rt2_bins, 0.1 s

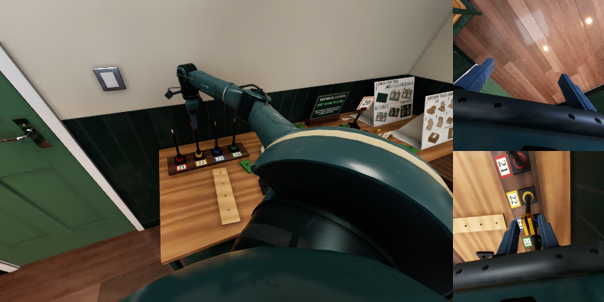R 570 -472 219, 1 1 -100, 83 -56 0, 32. L 291 438 285, 0 0 -100, -12 99 0, 110. Base. Head -53 40. Camera 80 -68 571, 46 -61 -64, -80 -60 0

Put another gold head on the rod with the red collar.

0 127 128 138 128 128 128 180 128 128 128 128 128 128 0 128 128 128 128 128
